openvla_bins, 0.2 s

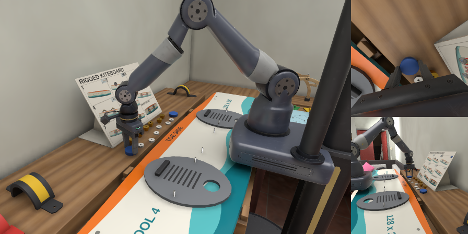R -173 119 821, -3 91 41, -71 -31 63, 47. Base. Camera 477, 3 -91 -42

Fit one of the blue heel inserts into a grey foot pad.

138 118 115 128 128 128 87 128 128 128
